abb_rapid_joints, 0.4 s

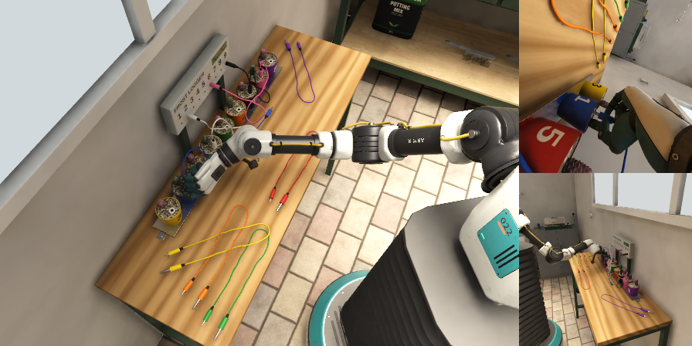R joints 18 33 78 76 -39 -127, 623 -416 95, 88 -30 -37, 29 95 -6, 1, tips 17 36 105, 18 58 108, 7 46 62, -10 43 56, -22 42 50. Torso joints 429. Base. Camera 505 154 1064, -9 -50 -86, -98 19 -1
MoveAbsJ [18.2,32.8,77.9,75.7,-38.5,-126.9], vmax, fine, tool0;
g_MoveTo 0.6;
Set_thumb [17.2,36.2,105.2];
Set_index [18.3,57.9,107.8];
Set_middle [6.5,45.7,62.3];
Set_ring [-10.0,43.4,55.9];
Set_little [-22.0,42.4,50.4];
Set_torso [429.2];
Set_base [0.0,0.0,0.0];

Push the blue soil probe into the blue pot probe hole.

MoveAbsJ [18.9,31.9,74.1,78.2,-38.4,-131.2], vmax, fine, tool0;
g_MoveTo 0.0;
Set_thumb [21.8,62.2,86.7];
Set_index [24.4,31.6,86.6];
Set_middle [6.6,45.7,62.4];
Set_ring [-10.1,43.5,55.5];
Set_little [-21.6,42.0,50.4];
